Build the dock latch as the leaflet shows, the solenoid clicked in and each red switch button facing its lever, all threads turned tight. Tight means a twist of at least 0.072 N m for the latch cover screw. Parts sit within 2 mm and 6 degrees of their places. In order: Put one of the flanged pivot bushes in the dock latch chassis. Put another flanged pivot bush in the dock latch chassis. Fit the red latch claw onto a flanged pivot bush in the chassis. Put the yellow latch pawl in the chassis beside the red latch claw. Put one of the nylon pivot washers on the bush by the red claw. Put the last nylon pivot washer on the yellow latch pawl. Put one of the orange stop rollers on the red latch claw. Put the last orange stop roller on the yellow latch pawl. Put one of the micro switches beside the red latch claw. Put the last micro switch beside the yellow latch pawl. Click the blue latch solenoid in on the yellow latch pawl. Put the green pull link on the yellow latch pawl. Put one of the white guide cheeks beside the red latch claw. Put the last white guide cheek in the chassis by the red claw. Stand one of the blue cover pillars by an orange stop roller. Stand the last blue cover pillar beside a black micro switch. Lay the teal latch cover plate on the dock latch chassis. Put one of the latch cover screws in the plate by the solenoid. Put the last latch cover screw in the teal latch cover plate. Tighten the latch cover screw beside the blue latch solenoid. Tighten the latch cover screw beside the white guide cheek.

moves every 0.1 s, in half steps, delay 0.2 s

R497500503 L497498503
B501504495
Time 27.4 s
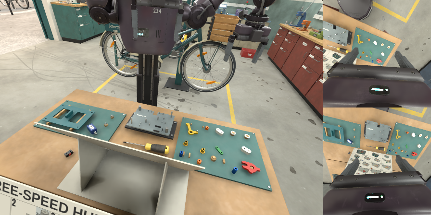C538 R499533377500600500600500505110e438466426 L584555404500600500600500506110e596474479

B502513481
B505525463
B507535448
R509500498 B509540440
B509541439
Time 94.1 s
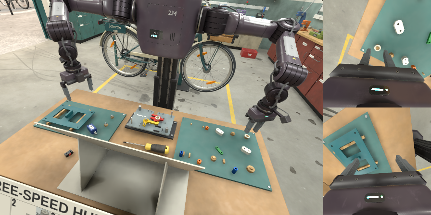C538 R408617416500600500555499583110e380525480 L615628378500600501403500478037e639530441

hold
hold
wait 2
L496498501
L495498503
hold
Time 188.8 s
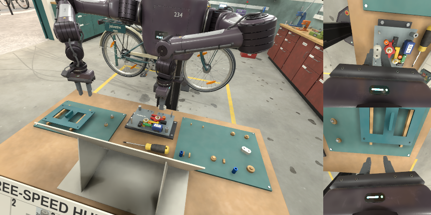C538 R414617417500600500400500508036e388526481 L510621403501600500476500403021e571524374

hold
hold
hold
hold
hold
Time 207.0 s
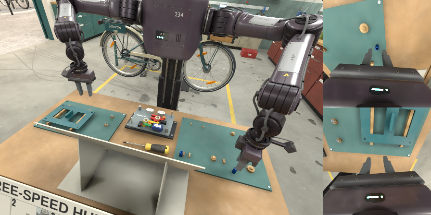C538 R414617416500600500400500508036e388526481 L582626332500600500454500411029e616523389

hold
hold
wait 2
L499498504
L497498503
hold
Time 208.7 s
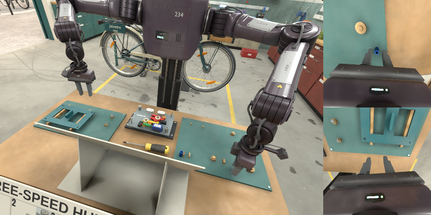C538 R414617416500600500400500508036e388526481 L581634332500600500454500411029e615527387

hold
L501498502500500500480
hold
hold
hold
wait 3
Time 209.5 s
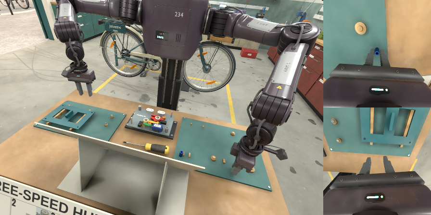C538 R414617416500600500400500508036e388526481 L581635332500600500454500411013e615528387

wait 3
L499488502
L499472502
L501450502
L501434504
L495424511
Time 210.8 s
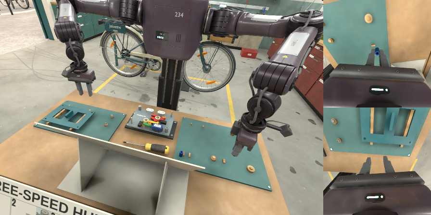C538 R414617416500600500400500508036e388526481 L575614339500600500451500413013e619519392

L429500585502510501500
L429500585502510501500e478494483
L431500586500510500500e473492479
L431498586500512500500e466494475
L431498586501512502500
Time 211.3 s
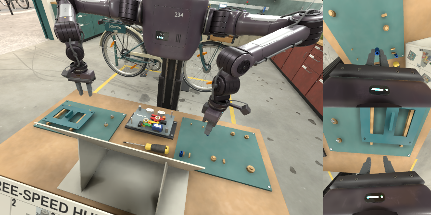C538 R414617416500600500400500508036e388526481 L555614363500600500443500418013e618519391

L431500586501510502500
L431500586502510501500
L432500582500510500500
L438500575500508500500
L448500564502508501500e428498474
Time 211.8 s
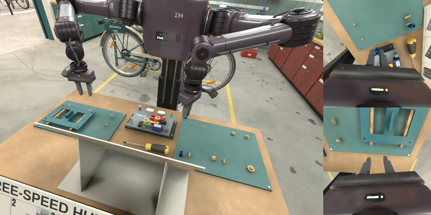C538 R414617416500600500400500508036e388527481 L535614386500600500435500424013e605519383

L462504549501506502500
L475508534499504502500
L490512518
L498512506
L502508501
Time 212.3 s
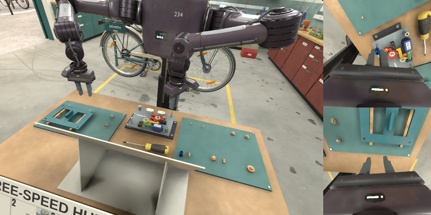C538 R414617417500600500400500508036e388526481 L523615400500600500431500428013e588519376

hold
hold
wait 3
L506500500
hold
hold
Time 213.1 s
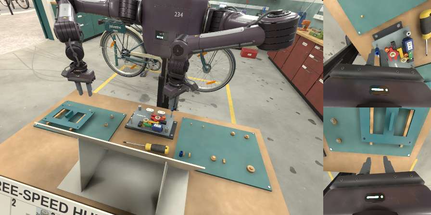C538 R414617417500600500400500508036e388526481 L523617400500600500431500428013e587521376

hold
L501498502
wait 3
L501506502
L501510504
L501510504
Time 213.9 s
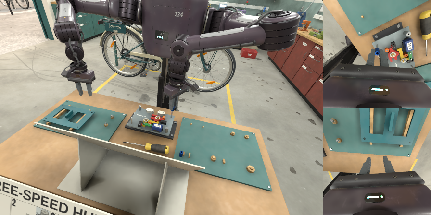C538 R414617416500600500400500508036e388526481 L523617400500600500431500428013e587521376

L501508502
L502504501
hold
hold
L504512501
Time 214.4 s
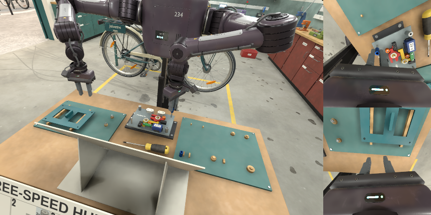C538 R414617416500600500400500508036e388526481 L523619400500600500431500428013e586522376

L502524501
L501530502
L501530502
L504524501
L504514501500500500510
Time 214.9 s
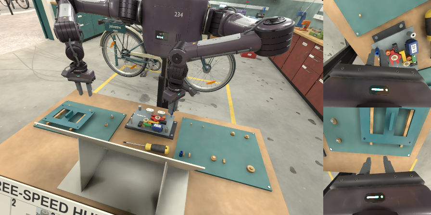C538 R414617416500600500400500508036e388526481 L523624400500600500431500428013e585525375

L502506501500500500506
L501502502
hold
hold
hold
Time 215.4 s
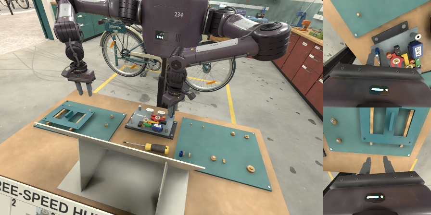C538 R414617416500600500400500508036e388526481 L523628400500600500431500428015e585528375

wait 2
L502490501
L502478499500500500509
L505462491500498500500
L506454479500496500500e517464505
L511466449500492500500
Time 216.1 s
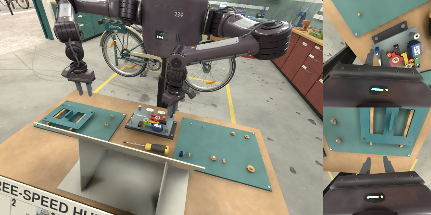C538 R414617416500600500400500508036e388526481 L523626400500600500431500428019e585526375

L516484419500488500500
L518494405500484500500
L517498401500484500500
L517500403500484500500
L517500403498484499500e504496501
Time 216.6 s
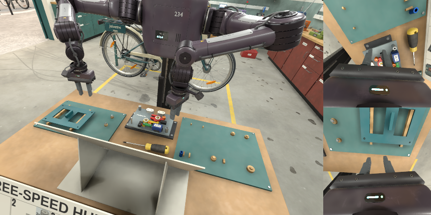C538 R414617417500600500400500508036e388526481 L526618383500600500438500422028e593521378

L516500405498486499500e496494499
L514500410498486501500e490500497
L514510425499488502500e483504495
L513522443500490500500e483514493
L507528469e485522494
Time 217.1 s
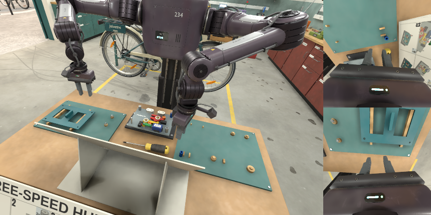C538 R414617417500600500400500508036e388526481 L529619356500600500450500413028e594520378

L503530490e485514495
L503524503e489510497
L501512502e492510498
hold
hold
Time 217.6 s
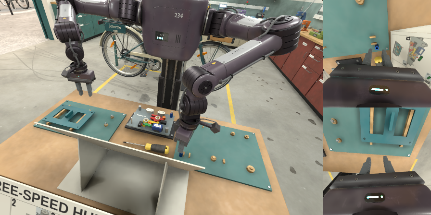C538 R414617416500600500400500508036e388526482 L531626348500600500454500411028e591524377

hold
hold
L503512503
L503524503
L501530502
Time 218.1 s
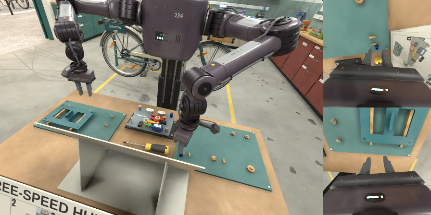C538 R414617416500600500400500508036e388527482 L531627348500600500454500411028e591524377

L501528502
L501522502
L503514503
hold
L502500501
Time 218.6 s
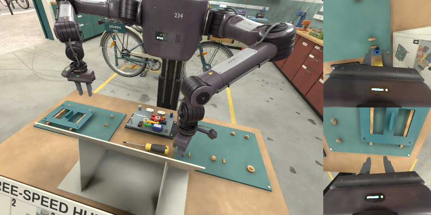C538 R414617416500600500400500508036e388527481 L531634348500600500454500411028e589528376

L502500501500500500482
hold
hold
L501498502
hold
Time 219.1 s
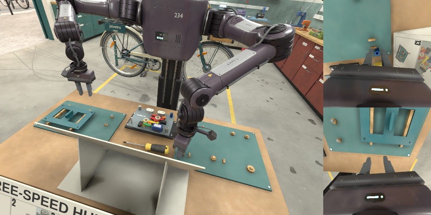C538 R414617416500600500400500508036e388527482 L531635348500600500454500411016e589529376

hold
L502498501500500500496
hold
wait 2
L503490503
L503476503
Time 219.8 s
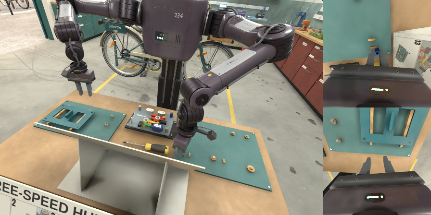C538 R414617416500600500400500508036e388527482 L531635348500600500454500411013e589529376

L502458501
L502442501
L501430504
L491426510500502500500e505462504
L465444527500508500500e478468498
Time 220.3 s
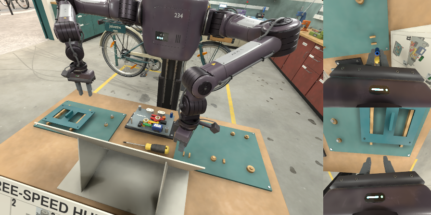C538 R414617416500600500400500508036e388527482 L531624348500600500454500411013e591525377

L437470544500516500500
L423490554500520500500
L418496557500520500500
L418498557500520500500
L418498557499520502500e421488497
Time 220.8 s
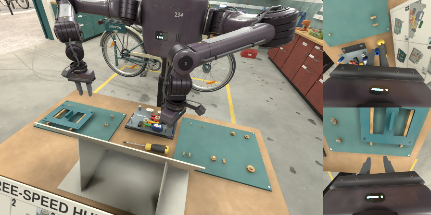C538 R414617416500600500400500508036e388526481 L516614358500600500443500418013e584518376

L418500557501520502500e415478504
L420498558502520501500e414488508
L421498556500520500500e417502511
L423498554499520502500e425506513
L433500549499516502500e433506515
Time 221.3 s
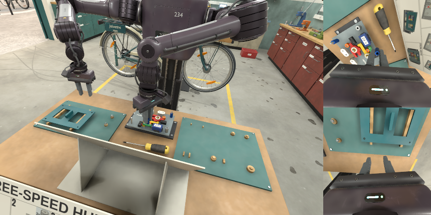C538 R414617417500600500400500508036e388526481 L493614373500600500429501430013e563516376

L446502540499514502500
L462506528500510500500
L476508518500506500500
L489510509
L499510504
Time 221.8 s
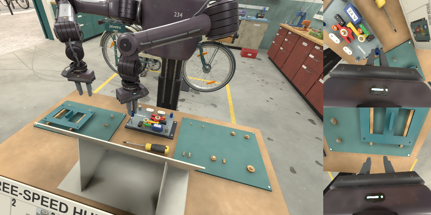C538 R414617417500600500400500508036e388526481 L477615384500600500420500440013e546517380

L504506501
hold
hold
hold
hold
hold
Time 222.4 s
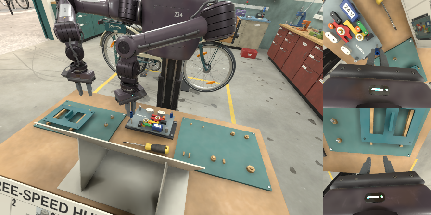C538 R414617417500600500400500508036e388526481 L476617384500600500419500441013e544519380

hold
L503504503
L503510503
L504510501
L504506501
L504504501
hold
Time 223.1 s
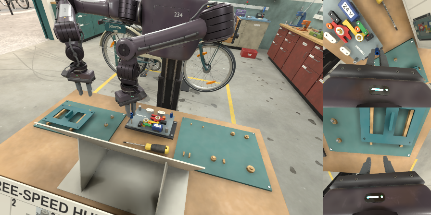C538 R414617416500600500400500508036e388526481 L476619384500600500419500441013e544520380

hold
hold
L502510501
L502522501
L503528503
L503530503
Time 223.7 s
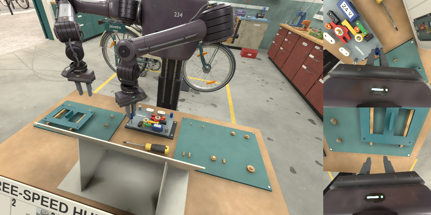C538 R414617417500600500400500508036e388526481 L476620384500600500419500441013e543521380

L501524502
L501516502500500500510
L504506501500500500506
hold
hold
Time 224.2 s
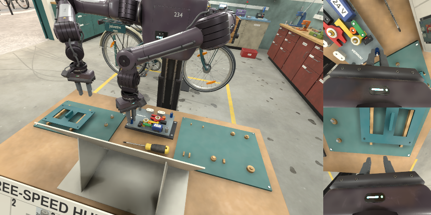C538 R414617416500600500400500508036e388526481 L476628384500600500419500441013e542525380

hold
L501498502
hold
hold
hold
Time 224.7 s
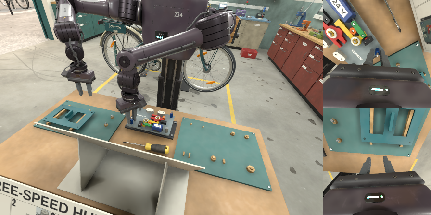C538 R414617416500600500400500508036e388526481 L476628384500600500419500441019e542525380

R491498487500504500488 L504488501
R480498469500508500500 L506474502
R465498450500512500500 L517460499
R455500434500516500500 L537454496
R456500437500516500500e505480441 L569466493e561468483
R464498447499514502500e507482448 L597484489
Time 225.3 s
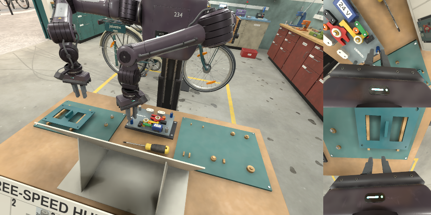C538 R409617410500600500401500514024e388524476 L477623384500600500419500441019e544522380

R475496463498510501500 L610494489
R487496481 L611496491
R493498494500502500500 L609496491
L609498491e596488506
L607498490e600486513
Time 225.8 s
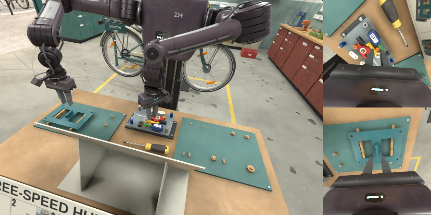C538 R400618397500600500403500524024e389521465 L502618381500600500419500441019e568516375

R502498501 L609498491e598492521
L610500489e602494528
L610500489e597496537
L610498489
L609498491e600518555
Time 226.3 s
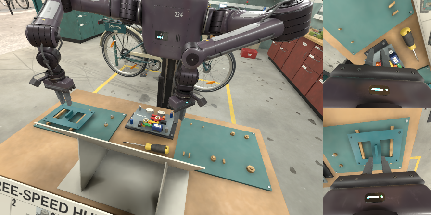C538 R400618396500600500403500525024e389521464 L532618378500600500419500441019e597514380

L609498491e601530566
L610498489e591526573
L605498490e574522572
L599498490e562520571
L584498492
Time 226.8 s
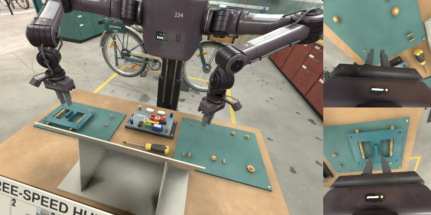C538 R400618397500600500403500525024e389521464 L562617375499600501419500441019e626519398

L564498496
R499498502 L545498497
L528498498
L515498500
L504498501498500499500
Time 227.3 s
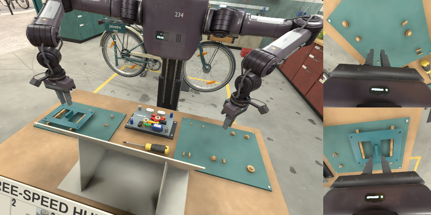C538 R400618397500600500403500525024e389521464 L582617373499600501419500441019e638524414

hold
hold
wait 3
L499500502
hold
hold
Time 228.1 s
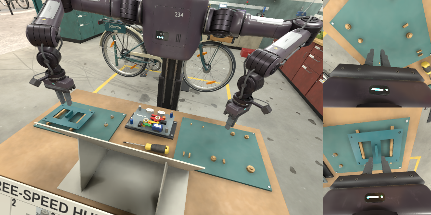C538 R400618396500600500403500525024e389521464 L584617373500600500419500441019e639525416

R500508494
R500518485
R501522490
R501524498
R499518502
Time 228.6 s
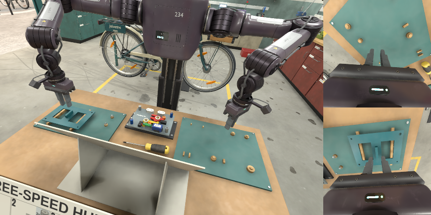C538 R400620395500600500403500525024e389521462 L584617373500600500419500441019e639525416

R501512502
R501504502
hold
hold
hold
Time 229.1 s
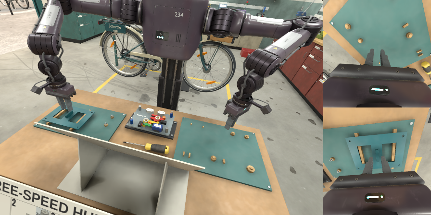C538 R400624394500600500403500525024e390522460 L584617373500600500419500441019e639525416

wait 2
R499512502
R499526502e501518490
R501532502
R501530502
R499522502
R501514502
